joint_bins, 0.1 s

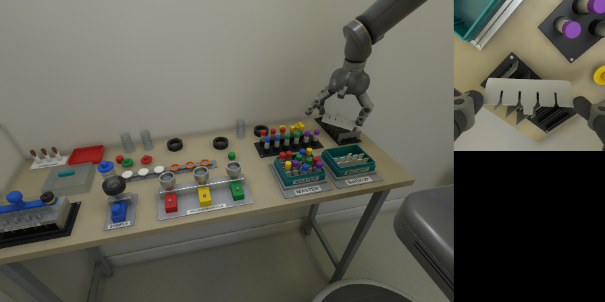R joints -9 22 -2 114 -20 46 -41, 570 39 99, 11 -9 -99, 73 68 2, 104, tips 0 -66 176, 30 100 173, 0 61 178, -30 100 173. Torso joints 721. Base. Camera -103 547 554, 77 -12 -62, -18 -98 -4

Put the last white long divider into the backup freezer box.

116 126 120 132 125 130 164 149 128 128 128 128 128 128 128 128 128 128 128 128 128 128 128 128
